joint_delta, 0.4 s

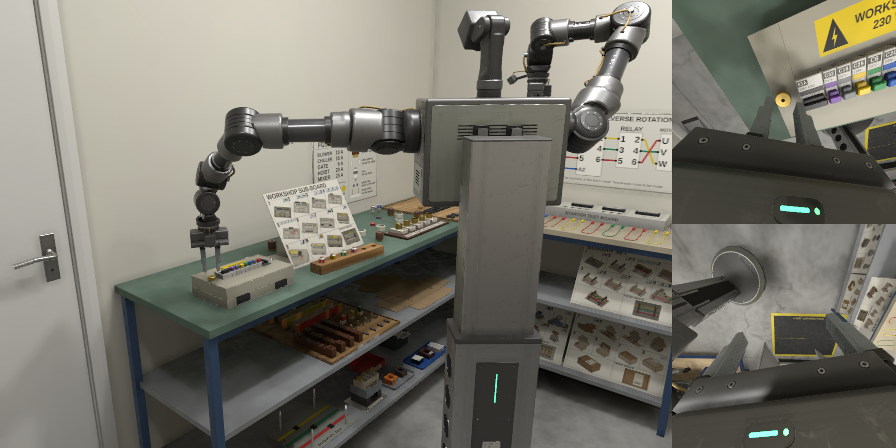R joints -30 146 61 116 -77 47 100, 418 -259 532, 0 0 -100, 90 -44 0, 110. L joints 64 99 -107 73 -49 15 -93, 172 786 111, 0 0 -100, 30 -95 0, 29. Torso joints 902. Base. Camera -1313 387 635, 97 1 -25, 1 -100 -1

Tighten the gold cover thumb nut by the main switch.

R502502499497498503497500 L558501467492473492990500 T498
